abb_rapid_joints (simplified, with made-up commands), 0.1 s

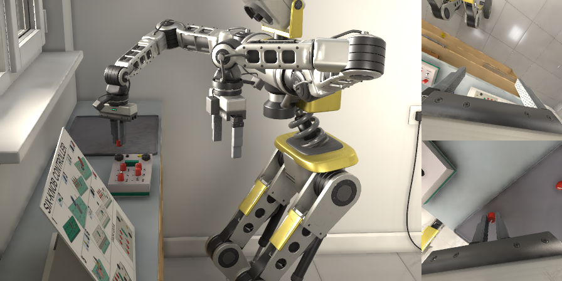R joints 97 58 -113 100 -90 72 -6, 445 -297 45, 1 0 -100, 74 -67 0, 16. L joints -14 113 26 126 114 -85 43, 321 311 223, 0 0 -100, 0 100 0, 110. Torso joints 316. Base. Camera 830 1588 710, -33 -89 -33, -94 34 1
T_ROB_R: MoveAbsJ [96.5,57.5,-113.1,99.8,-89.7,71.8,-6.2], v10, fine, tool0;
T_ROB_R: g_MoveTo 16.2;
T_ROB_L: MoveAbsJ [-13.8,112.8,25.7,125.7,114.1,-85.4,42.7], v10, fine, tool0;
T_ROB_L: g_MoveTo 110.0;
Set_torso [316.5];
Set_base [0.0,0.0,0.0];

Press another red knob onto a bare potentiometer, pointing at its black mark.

T_ROB_R: MoveAbsJ [100.9,55.4,-112.8,100.9,-86.4,75.2,-14.0], v300, fine, tool0;
T_ROB_R: g_MoveTo 0.0;
T_ROB_L: MoveAbsJ [-13.9,112.9,25.7,125.7,114.1,-85.4,42.7], v10, fine, tool0;
